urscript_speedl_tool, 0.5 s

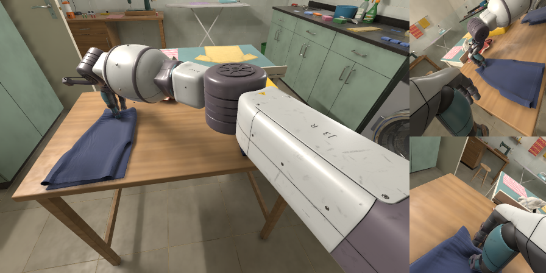R -362 443 652, 1 100 -4, -17 5 98, 15, tips 21 31 153, 30 67 156, 6 65 155. L -572 286 346, 0 100 0, -43 0 -90, 59, tips 21 -19 153, 30 -98 155, 6 -98 155. Base. Head -10 42. Camera 464, 0 67 74, 100 0 0

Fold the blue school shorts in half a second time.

speedl(in_tool([0.000, 0.000, 0.001, 0.00, 0.00, 0.00]), a=5) # right
rq_move(255) # right
set_thumb([0.008, 0.079, -0.028]) # right
set_index([-0.004, -0.048, -0.024]) # right
set_middle([0.002, -0.022, -0.014]) # right
speedl(in_tool([0.000, 0.000, 0.000, 0.00, 0.00, 0.00]), a=5) # left
rq_move(127) # left
set_thumb([0.000, 0.000, 0.000]) # left
set_index([0.000, 0.000, 0.000]) # left
set_middle([0.000, 0.000, 0.000]) # left
set_base([0.000, 0.000, 0.000])
set_head([0.00, 0.00])
